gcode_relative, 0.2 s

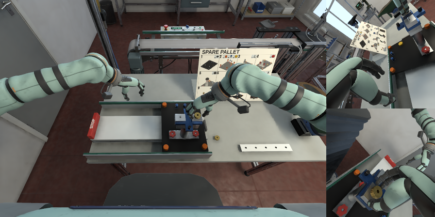R 366 -132 250, 1 -1 -100, -4 100 -1, 33, tips 13 16 105, 21 62 105, 5 62 105. L 462 120 250, 0 0 -100, -50 87 0, 46, tips 13 -10 105, 20 -68 106, 5 -69 105. Base. Head 0 54. Camera 76 0 718, 57 0 -82, 0 -100 0

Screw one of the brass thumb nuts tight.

T1 G91 G1 X0.0 Y0.0 Z0.0 A-0.1 B0.2 C23.9 S32.8
T1 M100 (middle) -0.1 -1.0 -0.1
T2 G91 G1 X0.0 Y0.0 Z0.0 A0.0 B0.0 C0.0 S46.3
